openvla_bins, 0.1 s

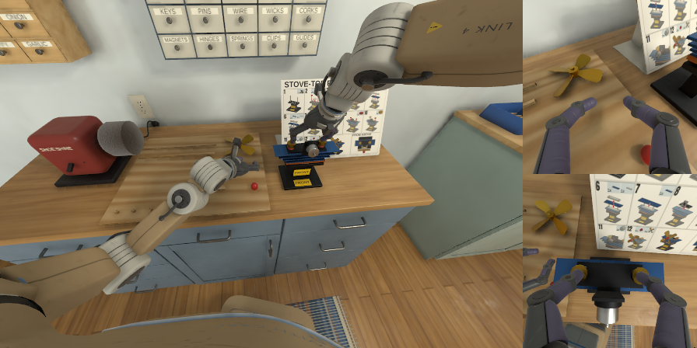R 144 -107 532, -7 25 96, 99 -8 9, 79, tips 0 -48 145, 0 48 146. L -51 -46 627, 29 -21 93, 93 30 -23, 39, tips 0 28 146, 0 -28 147. Base. Head 11 47. Camera 490, 0 -69 -73

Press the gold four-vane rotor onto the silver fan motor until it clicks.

128 128 128 128 128 128 197 128 128 128 128 128 128 121 110 137 120 114 113 80 128 128 128 128 128 128 128 128 128 128 128
